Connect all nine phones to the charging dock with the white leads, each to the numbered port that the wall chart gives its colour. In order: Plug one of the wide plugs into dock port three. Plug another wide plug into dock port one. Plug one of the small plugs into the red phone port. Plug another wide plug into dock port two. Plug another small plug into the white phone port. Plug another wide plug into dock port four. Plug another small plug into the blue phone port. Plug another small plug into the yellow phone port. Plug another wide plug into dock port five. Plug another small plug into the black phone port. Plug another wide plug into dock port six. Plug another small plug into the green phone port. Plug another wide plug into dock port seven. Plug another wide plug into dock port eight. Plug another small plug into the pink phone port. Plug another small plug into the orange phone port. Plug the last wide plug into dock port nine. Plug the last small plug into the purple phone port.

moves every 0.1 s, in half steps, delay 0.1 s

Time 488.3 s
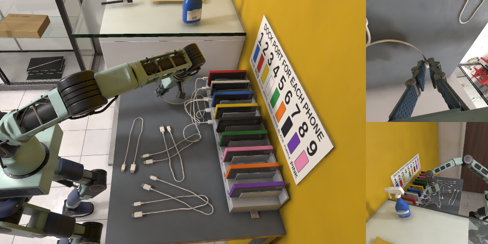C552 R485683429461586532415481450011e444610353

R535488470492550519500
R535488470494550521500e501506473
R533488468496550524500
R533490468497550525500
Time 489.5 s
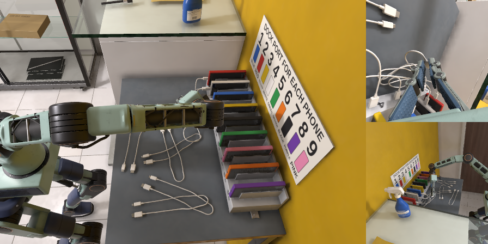C552 R507676409475563574442429541011e443613333

R526492471520544525500
R526494471524544524500
R524494473526544523500
R524498473529544520500
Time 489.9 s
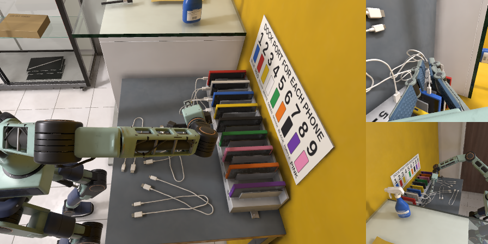C552 R513675402492545589472413542011e439614321

R521502475529542517500
R521508475531540516500
R524512478534540514500
R525514480534540511500
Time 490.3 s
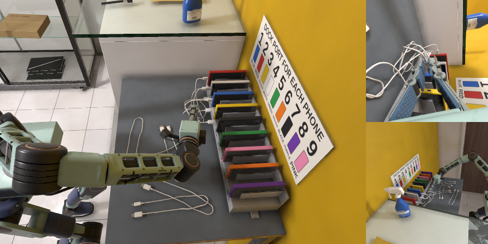C552 R518676397517524596496403525011e432617308

R526512484533538509500
R528510490525528506500
R529508495517518502500
R524504498508510501500
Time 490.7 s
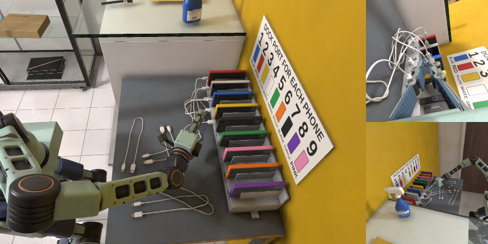C552 R524678394539505592506400503011e429630295

R516500500
R508500501
hold
R500500500
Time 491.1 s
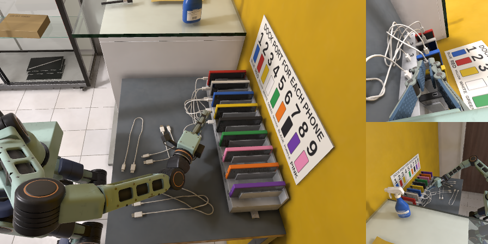C552 R527678394542503591506400501011e430634294

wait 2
R506500501500500503500
R513498500499500506500
R520498502
R521500504
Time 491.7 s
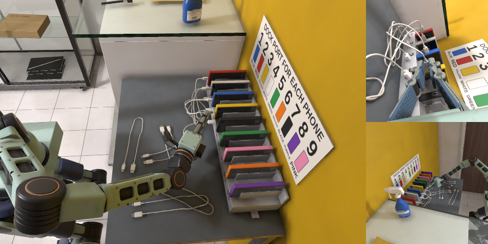C552 R528678394542504591508400501011e431633295

R521500504
R523500500
R520500499498504501500
hold
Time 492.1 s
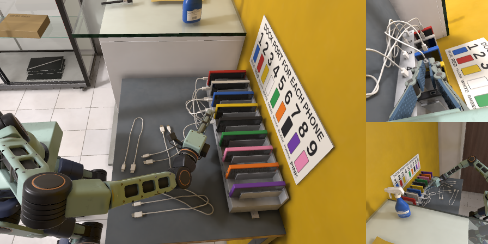C552 R531678394541504591508400501011e433633298

R507502499
R502502499
hold
hold
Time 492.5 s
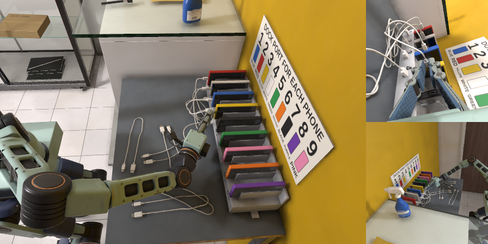C552 R531678394542505591509400501011e433633297

R503502497500500500514
hold
R500500500
hold
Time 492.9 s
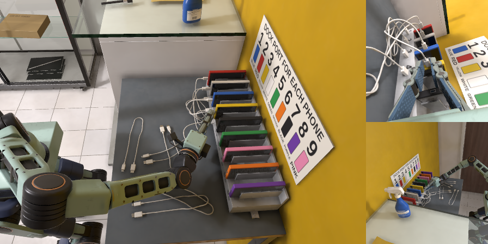C552 R532678394542505591509400501023e433633297

hold
hold
R495500491
R489498480498500501500
R482490468492502499500
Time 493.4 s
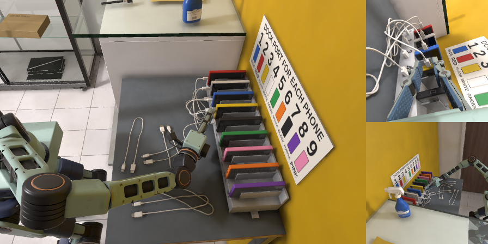C552 R531678394542505591509400501025e432633297

R477482465482504499500
R473472470468508505500
R470464475456512512500
R468464482454514522500
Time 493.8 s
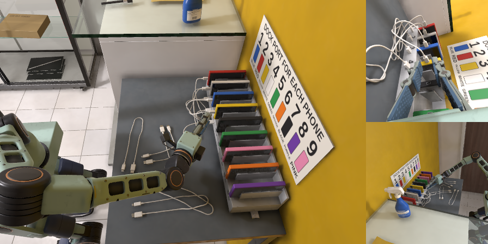C552 R526674386545518587510402515025e424619297

R469470484457518530500
R467482485462522536500
R465494482469526541500
R466504481477530542500
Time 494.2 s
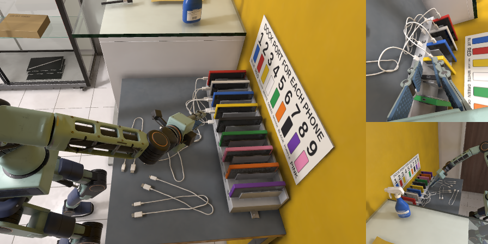C552 R519668383548553570533415541025e410588320

R466510481483534542500
R466512481487540541500
R466514481492542538500
R468516482495544535500
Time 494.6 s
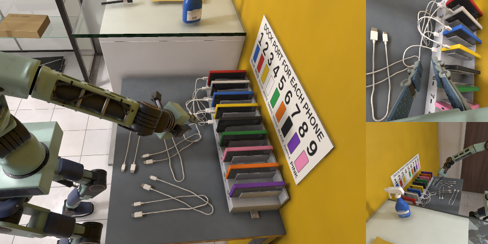C552 R512669378544575549567436538025e402578340

R469516484496546534500
R469516484497548531500
R469516481497550528500
R471516483496552524500
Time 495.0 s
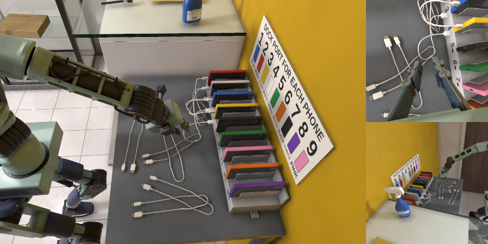C552 R505673374538587532590457511025e398576348

R470516485495552522500
R470514485493552523500
R472514484493552523500
R475516484490552523500
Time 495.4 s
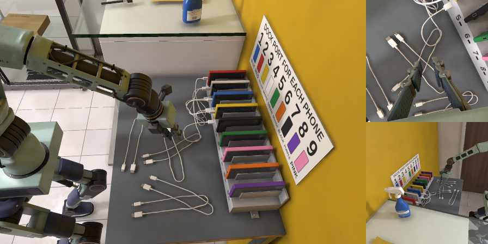C552 R498676371531594516593473476025e396575353

R475516484489552524500
R475516484489552524500
R475516484489550524500
R477516485489548524500e543518506
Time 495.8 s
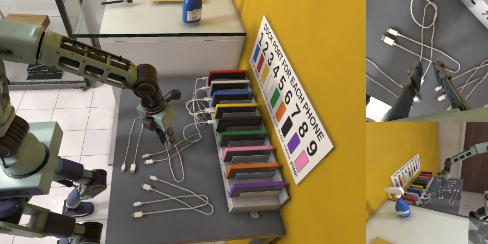C552 R492680367516599499580486442025e401576357

R479516484490548526500
R476516480490550529500
R478516482491548530500
R479516484494544531500
